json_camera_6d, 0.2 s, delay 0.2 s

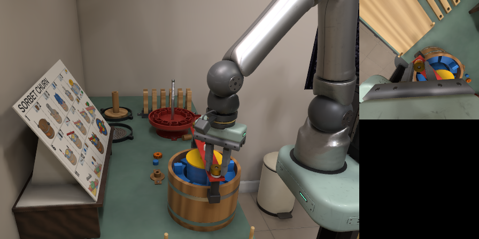R 89 116 733, -3 91 42, -87 -23 43, 29. Base. Camera 632, 3 -91 -41
{"arm": {"position": [0.089, 0.116, 0.733], "rotation": [-0.488, 0.350, -0.800, -0.872, -0.227, 0.433], "gripper": 0.029}, "base": [0.000, 0.000, 0.000]}

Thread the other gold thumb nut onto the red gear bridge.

{"arm": {"position": [0.089, 0.117, 0.733], "rotation": [-0.437, 0.362, -0.823, -0.899, -0.207, 0.387], "gripper": 0.000}, "base": [0.000, 0.000, 0.000]}
